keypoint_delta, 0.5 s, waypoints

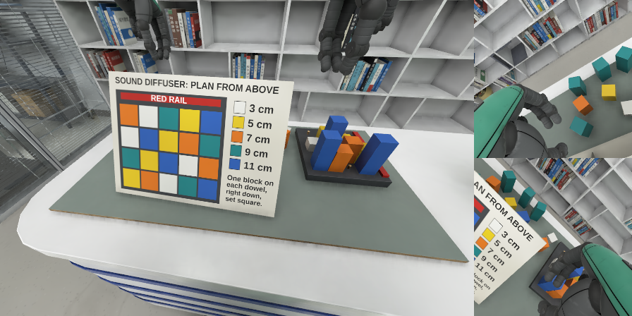R 140 57 260, 0 99 -17, 0 17 99, 26, tips 16 27 124, 23 68 125, 6 68 125, -10 41 65, -21 39 59. L -186 83 466, 6 99 -16, -8 -16 -98, 26, tips 15 -27 124, 23 -67 125, 7 -68 124, -10 -40 65, -21 -39 59. Base. Head 0 22. Camera 386, 0 66 75, 100 0 0

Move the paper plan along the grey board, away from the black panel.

R440518603485491476500502486t500496501i500503500m500502500r500500501l500500501 L444502470471489474482501481t500503501i500497501m500498501r500500501l500500501 B500500500
